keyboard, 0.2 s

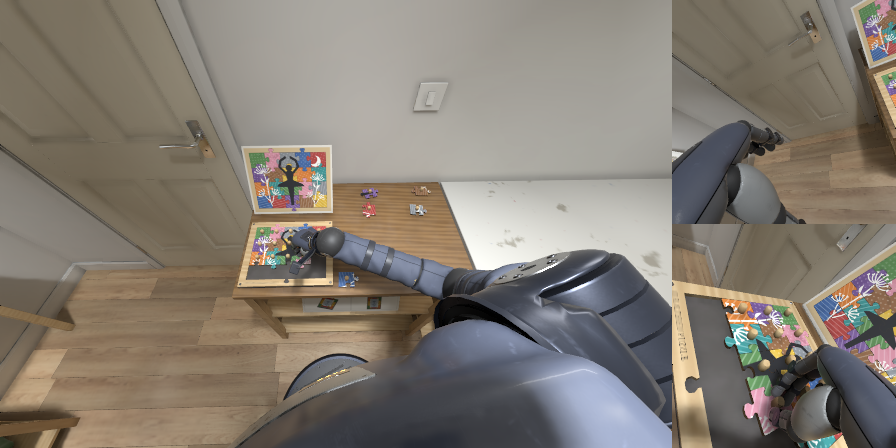R -105 667 360, -5 100 2, -70 -5 71, 8, tips 15 35 125, 24 60 126, 6 57 126, -10 40 65, -21 39 58. L -451 312 42, 0 100 0, 44 0 -90, 96, tips 15 12 123, 21 -106 124, 4 -106 125, -13 -107 122, -28 -104 102. Base. Head -26 54. Camera 698, 0 81 59, 100 0 0

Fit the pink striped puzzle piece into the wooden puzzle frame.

R> z7 thumb 0 -3 0 index 0 3 0 middle 0 3 0
